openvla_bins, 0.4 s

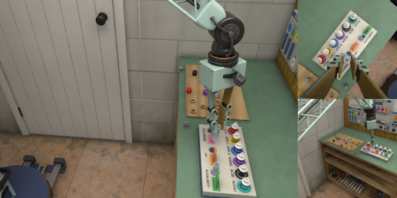R 240 88 940, 7 85 52, -91 27 -31, 21. Camera 821, 0 -77 -64

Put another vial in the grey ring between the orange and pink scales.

126 151 139 128 128 128 25
